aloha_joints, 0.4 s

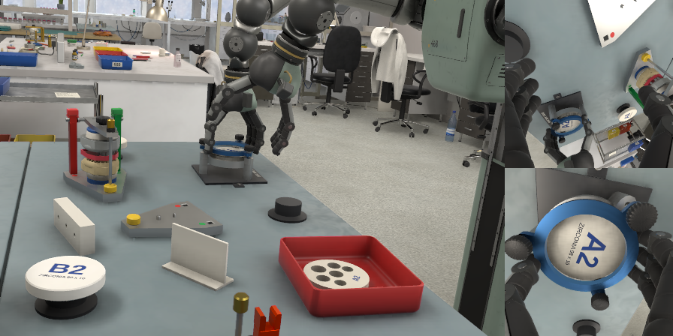R joints 101 7 -116 75 -69 17 -47, 596 -40 933, 1 0 -100, -91 -42 -1, 102, tips 0 -63 145, 23 54 147, 0 57 147, -23 50 147. L joints 114 53 -115 109 -57 1 -35, 603 232 1035, 37 -22 -91, 93 2 37, 112, tips 0 66 145, 23 -64 147, 0 -64 147, -23 -64 146. Torso joints 760. Base. Camera 737 1217 1241, -15 -95 -27, -99 13 8
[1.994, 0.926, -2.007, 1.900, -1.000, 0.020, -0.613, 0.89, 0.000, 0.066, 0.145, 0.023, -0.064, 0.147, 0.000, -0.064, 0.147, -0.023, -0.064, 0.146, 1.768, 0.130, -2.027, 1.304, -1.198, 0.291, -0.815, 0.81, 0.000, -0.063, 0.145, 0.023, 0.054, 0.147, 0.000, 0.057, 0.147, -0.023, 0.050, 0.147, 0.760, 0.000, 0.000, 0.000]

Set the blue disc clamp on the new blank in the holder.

[1.994, 0.926, -2.006, 1.900, -1.000, 0.020, -0.613, 0.89, 0.000, 0.066, 0.145, 0.023, -0.064, 0.147, 0.000, -0.065, 0.147, -0.023, -0.064, 0.146, 1.757, 0.127, -2.031, 1.296, -1.191, 0.284, -0.818, 0.69, 0.000, -0.029, 0.145, 0.023, 0.033, 0.147, 0.000, 0.038, 0.148, -0.023, 0.032, 0.146, 0.760, 0.000, 0.000, 0.000]
